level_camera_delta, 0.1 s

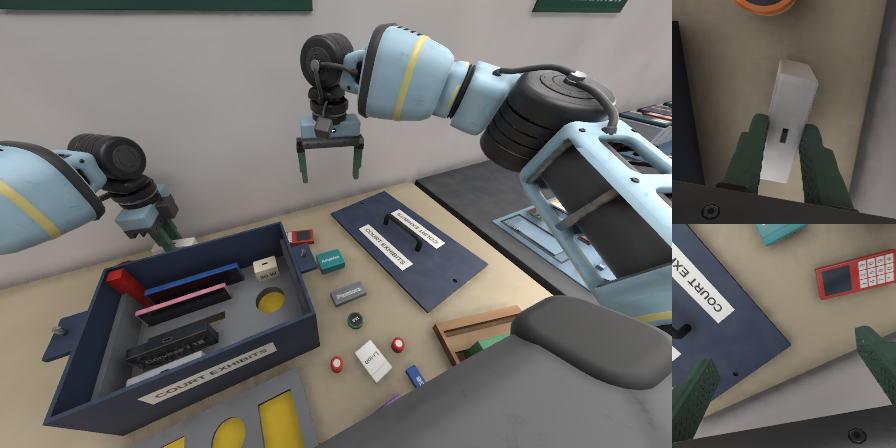R -12 263 445, 0 100 0, -99 0 -14, 104. L -373 379 345, 0 100 0, -20 0 98, 25. Base. Head -23 43. Camera 1305, 0 68 73, 100 0 0

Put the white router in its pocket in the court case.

R500500500 L512462491500499500491 E501500
